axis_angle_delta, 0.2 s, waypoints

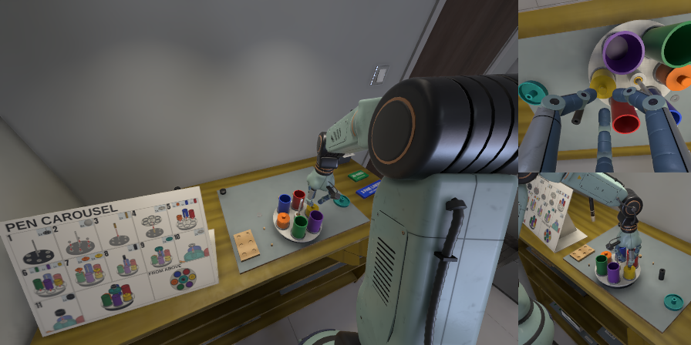R 398 -202 138, 1 -1 -100, 62 78 0, 26, tips 0 -21 147, 18 11 146, -18 10 146. Base. Camera 51 177 649, 72 -30 -62, -38 -93 0

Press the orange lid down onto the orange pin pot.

position: 0.1 1.9 4.6; rotation: -0.01 -0.02 1.00 1.8; gripper: 2.7; index: 0.0 0.0 0.0; middle: 0.0 0.0 0.0
base: 0.0 0.0 0.0
